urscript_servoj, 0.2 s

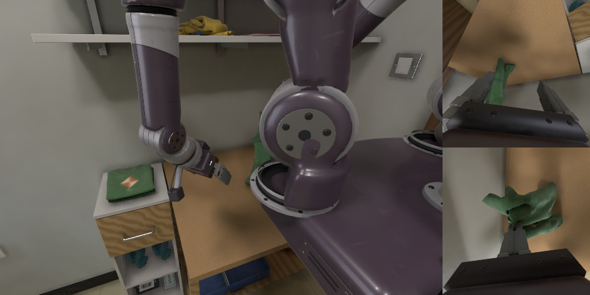R joints -34 -20 62 100 -82 19 2, 424 -28 1105, 62 3 -78, -74 -29 -60, 4. L joints 50 8 49 119 -104 -41 6, 301 253 1006, 42 -50 -76, 76 65 -1, 94. Torso joints 809. Base. Camera -142 380 1322, 84 -30 -46, -34 -94 0
servoj([-0.5969, -0.3404, 1.0881, 1.7452, -1.4247, 0.3342, 0.0308]) # right
rq_move(244) # right
servoj([0.8687, 0.1483, 0.8592, 2.0721, -1.8108, -0.7190, 0.1046]) # left
rq_move(0) # left
set_torso([0.809])
set_base([0.000, 0.000, 0.0000])

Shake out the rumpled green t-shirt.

servoj([-0.6110, -0.3443, 0.9190, 1.9285, -1.7322, 0.3868, 0.3941]) # right
rq_move(255) # right
servoj([0.8689, 0.1468, 0.8597, 2.0731, -1.8101, -0.7186, 0.1036]) # left
set_base([0.000, 0.000, -0.0003])
